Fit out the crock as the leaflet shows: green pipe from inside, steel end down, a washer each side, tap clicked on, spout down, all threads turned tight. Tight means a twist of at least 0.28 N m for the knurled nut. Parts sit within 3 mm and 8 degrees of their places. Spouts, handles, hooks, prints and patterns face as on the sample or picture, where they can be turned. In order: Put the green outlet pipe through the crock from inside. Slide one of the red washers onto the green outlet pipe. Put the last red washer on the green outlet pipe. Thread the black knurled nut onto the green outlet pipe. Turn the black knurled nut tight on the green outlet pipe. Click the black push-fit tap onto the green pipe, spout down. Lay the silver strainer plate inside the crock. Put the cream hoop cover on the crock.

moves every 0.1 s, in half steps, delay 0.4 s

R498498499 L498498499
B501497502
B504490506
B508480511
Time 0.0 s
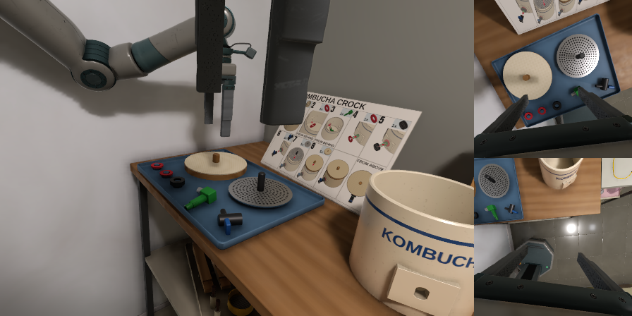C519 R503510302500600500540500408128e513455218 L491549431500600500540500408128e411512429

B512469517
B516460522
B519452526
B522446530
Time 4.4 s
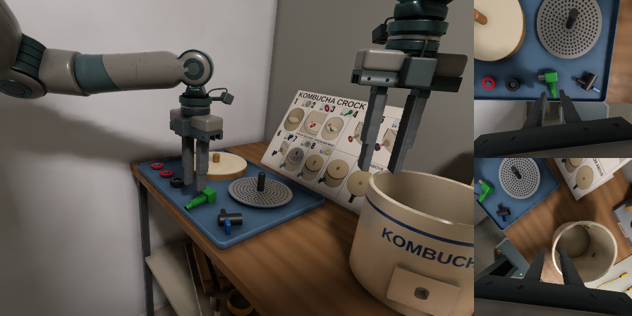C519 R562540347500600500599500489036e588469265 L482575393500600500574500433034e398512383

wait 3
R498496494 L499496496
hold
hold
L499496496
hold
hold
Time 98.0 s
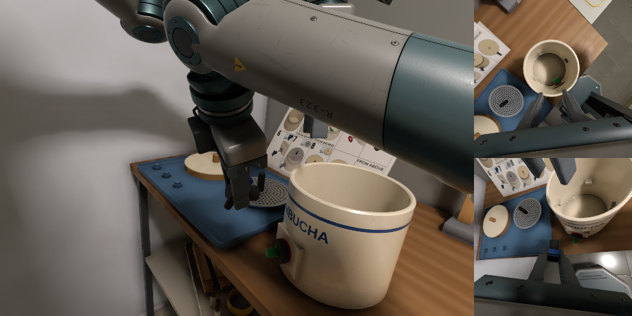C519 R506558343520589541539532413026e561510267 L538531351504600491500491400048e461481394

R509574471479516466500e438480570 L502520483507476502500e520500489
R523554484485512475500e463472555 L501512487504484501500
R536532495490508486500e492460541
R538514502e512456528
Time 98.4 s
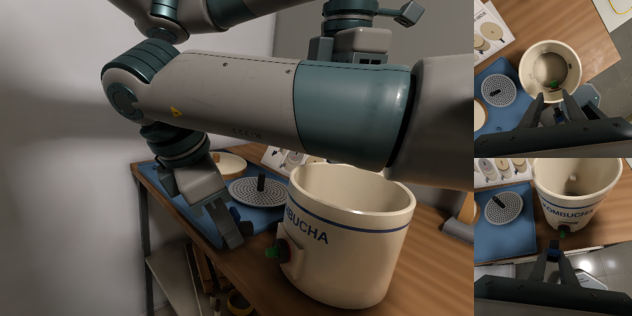C519 R506572337542587525534510407026e552505282 L540537346501600498523498403048e468483389

R532504504498502499500e517462518
Re511474511
hold
hold
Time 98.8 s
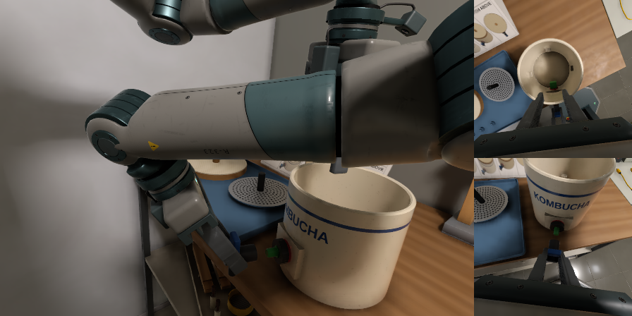C519 R509579335553583517530501405026e547502288 L540539345500600500530500405048e469482389

hold
hold
hold
hold
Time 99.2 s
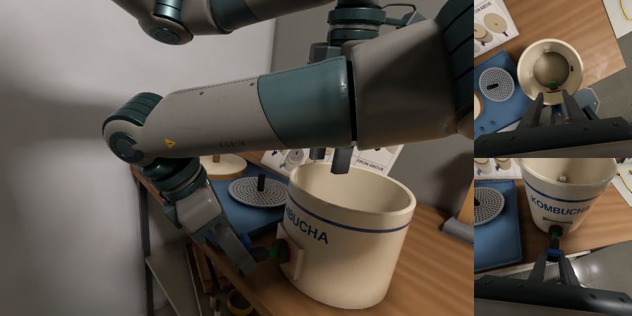C519 R512579336553583516530500404026e549497291 L541539345500600500530500405048e469482389

R504500499e503492505 L497520497
R506500498e504484509 L495544495
L491580496
L491606496
L489626497
L488632495
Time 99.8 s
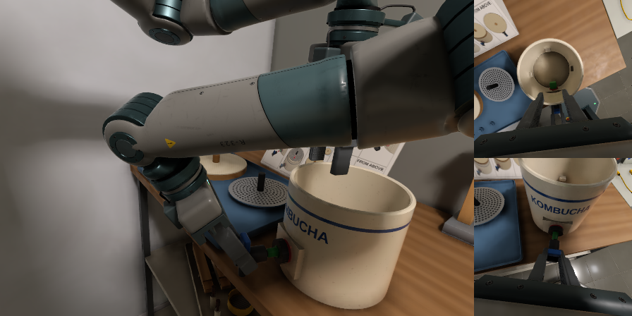C519 R513580336553583516530500404026e549496291 L540541345500600500530500405048e469484388

R499498498 L490624494500502500500
L492610494
L495586497
L497564497
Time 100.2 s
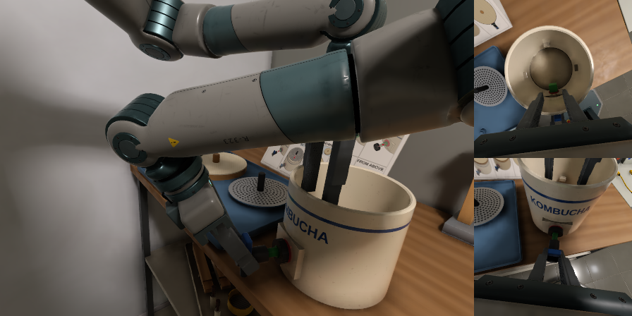C519 R513580336553583516530500404026e550495292 L539559344500600500530500405048e465492385

L499542496
L499524498e501506496
hold
hold
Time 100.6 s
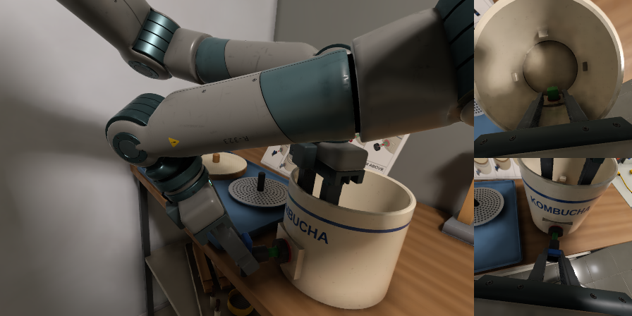C519 R513580336553583516530500404026e550495292 L538574344499600500529500404048e463499382

hold
hold
L499498496500500500460
L499498496500500500460
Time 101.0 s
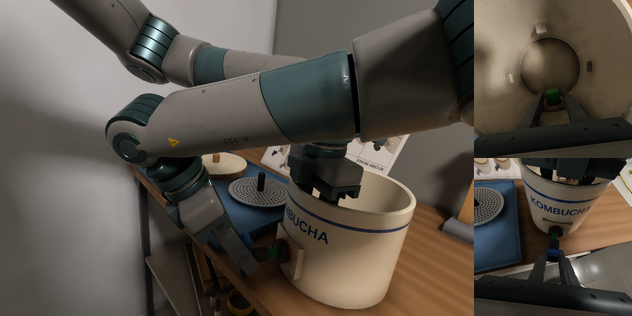C519 R513580336553583516530500404026e549495292 L538577344500600500529500404048e463500381

L499498498500500500461
hold
hold
hold
R502498499
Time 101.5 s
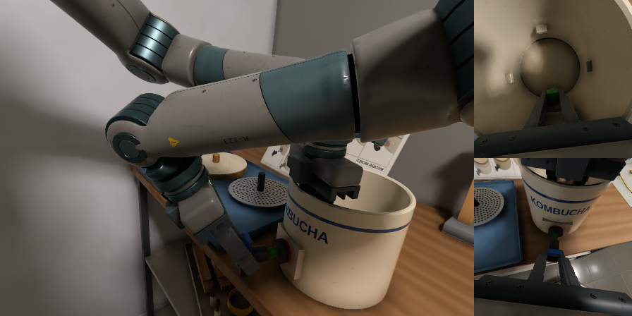C519 R513580336553583516530500404026e550495292 L538577344500600500529500404029e463500381

R506498500
R511498501
R515498502
R515498502
R515498502
R515498502
R515498502
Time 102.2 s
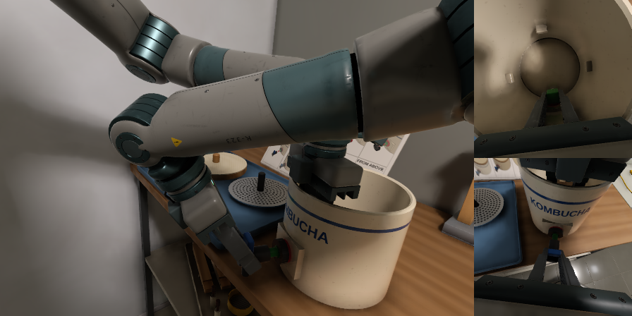C519 R514580337553583516530500404026e550495292 L538577344500600500529500404029e463500381

R515498502
hold
hold
R499498498
